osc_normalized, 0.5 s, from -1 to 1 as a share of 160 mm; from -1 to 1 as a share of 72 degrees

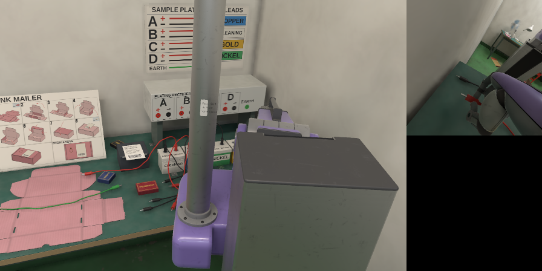R 585 -179 45, 10 -13 -99, -96 -26 -7, 0, tips 17 37 104, 19 57 103, 7 31 73, -8 28 66, -17 31 57. Base. Camera -641 176 819, 88 -1 -47, 2 -100 5

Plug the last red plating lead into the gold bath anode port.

[-0.130, 0.532, 0.333, 0.273, -0.187, -0.087, 0.99, 0.002, 0.005, -0.006, 0.000, 0.000, 0.000, 0.000, 0.004, -0.009, 0.001, 0.007, -0.008, 0.000, 0.000, 0.000, 0.000, 0.000, 0.000]
